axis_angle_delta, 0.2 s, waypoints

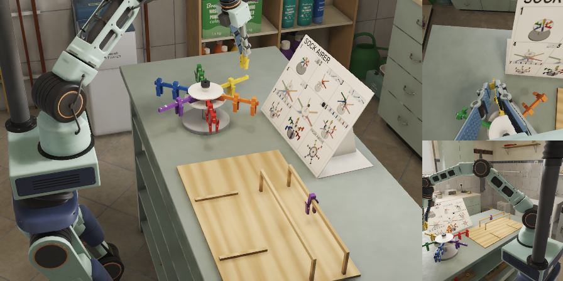R 647 350 1077, 30 13 -95, 39 -92 0, 14. Base. Camera 7 -1444 1980, 24 80 -55, 96 -28 0

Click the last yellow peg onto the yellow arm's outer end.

position: 0.2 0.4 -2.2; rotation: 0.58 -0.81 -0.07 0.5; gripper: 0.0
base: 0.0 0.0 0.0
